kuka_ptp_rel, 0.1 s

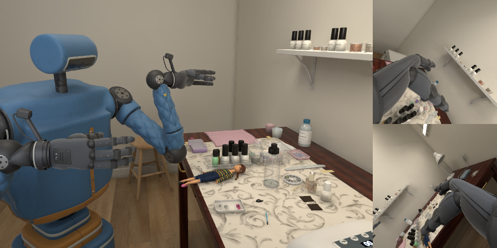R joints 42 33 -5 137 -117 59 -91, 518 -113 281, 8 99 -8, 100 -8 2, 96, tips 17 -13 122, 29 106 124, 6 107 125, -18 107 121. L joints 64 9 -5 144 117 110 -101, 467 428 370, 89 45 -10, 45 -89 0, 96, tips 17 13 122, 29 -106 124, 6 -107 125, -18 -107 121. Torso joints 177. Camera 1024 -525 502, -56 78 -28, 82 58 -1

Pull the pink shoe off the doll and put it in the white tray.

R: PTP_REL {A1 0.00, A2 -0.04, A3 -0.05, A4 -0.03, A5 0.00, A6 -0.01, A7 0.00}
R: SET_middle({middle_x 0.0, middle_y -2.0, middle_z 0.0})
L: PTP_REL {A1 -0.02, A2 0.02, A3 0.05, A4 -0.01, A5 0.04, A6 -0.01, A7 0.02}
